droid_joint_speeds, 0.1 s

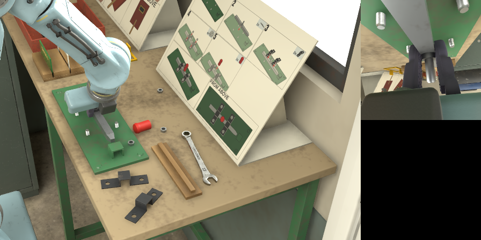R joints -22 11 -1 130 36 43 61, 386 215 960, 1 47 -88, -100 0 -1, 16. Torso joints 459. Camera 111 -741 1667, 36 72 -60, 90 -43 2

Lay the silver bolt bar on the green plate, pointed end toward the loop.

[0.02, 0.04, 0.02, 0.05, 0.10, -0.07, -0.09, 1.00, -0.001]
